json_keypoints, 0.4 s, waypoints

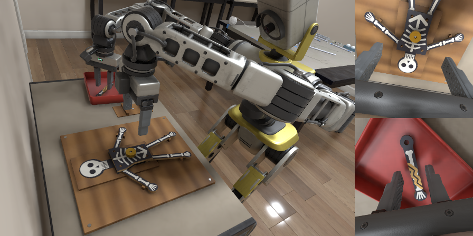R 425 -387 25, 0 0 -100, 63 -77 0, 34. L 504 -43 143, 0 0 -100, 16 99 0, 89. Base. Camera 746 327 483, -58 -56 -59, -77 61 18
{"right": {"points": [424.9, -387.5, 145.1, 408.3, -366.6, 25.0, 442.3, -408.3, 25.1]}, "left": {"points": [504.6, -43.0, 262.6, 513.1, 11.3, 142.7, 495.8, -96.8, 142.5]}, "base": [0.0, 0.0, 0.000]}

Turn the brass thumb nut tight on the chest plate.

{"right": {"points": [422.5, -377.8, 215.9, 388.0, -335.0, 95.9, 457.7, -420.3, 96.0]}, "left": {"points": [504.7, -42.7, 262.3, 513.1, 11.5, 142.3, 496.0, -96.6, 142.3]}, "base": [0.0, -0.1, 0.000]}
